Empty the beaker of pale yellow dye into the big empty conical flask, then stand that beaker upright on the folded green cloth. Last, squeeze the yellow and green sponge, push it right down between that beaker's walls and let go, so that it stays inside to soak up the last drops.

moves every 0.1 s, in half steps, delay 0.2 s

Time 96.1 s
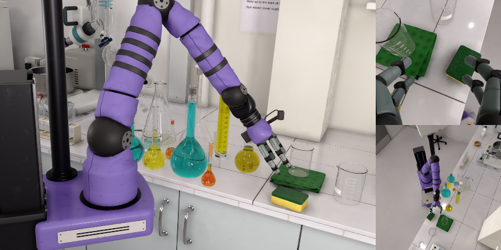C519 R575623533562579495490501401086t519449646i518551647m482551647r482449647e479513533

R482510486500536500500
R482510486499536502500e501508513
R482510486499534502500e507506505
R484508487499530502500e507506505
R488506491500524500500e507506505
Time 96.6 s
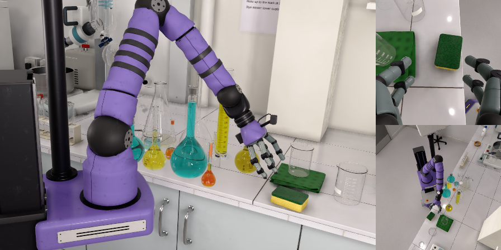C519 R569625529556579474457501410086t519449646i518551647m482551647r482449647e476517542

R491504494500516500500e506502500
R495502496500508500500e505500498
hold
hold
R506508496
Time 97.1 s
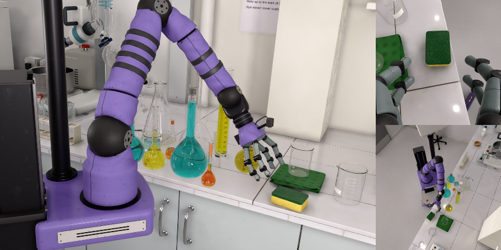C519 R567627527551579465443501418086t519449646i518551647m482551647r482449647e477518542

R512518492
R523532486
R531544482
R534548479
R530548478
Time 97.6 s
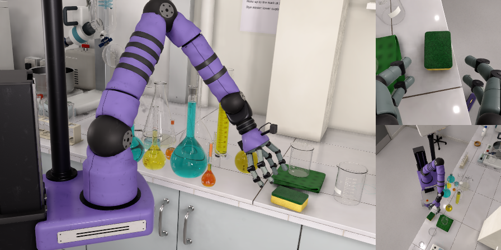C519 R570632524551579465443500418086t519449646i518551647m482551647r482449647e481521545

R525538482
R517526490500498500500
R509516493
R504508495500500500500
hold
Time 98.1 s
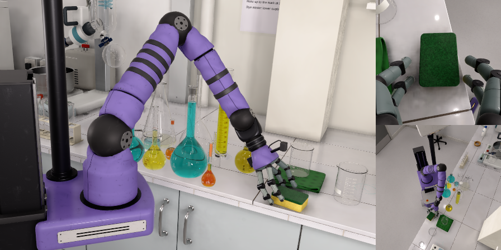C519 R577643520551579465443500418086t519449646i518551647m482551647r482449647e491530551

R501502498
Rt500503500i500498500m500497500r500503500
Rt500509500i500492500m500492500r500509500
Rt500512500i500488500m500488500r500513500
Ri500488500m500488500r500513500
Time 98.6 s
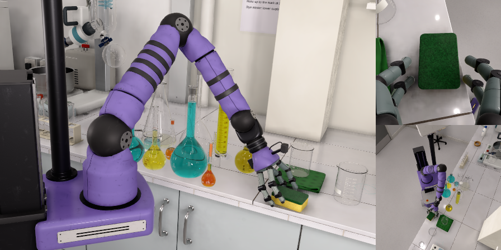C519 R578643520551579466443501418084t519451646i518550647m482550647r482449646e492531551

Rt500505500i500488500m500501500r500513500
Rt500504501i500489500m500501500r500512501
Rt500509501i500495500r500511501
Rt500505500i500495500r500505500
Rt500506500i500495500r500505500
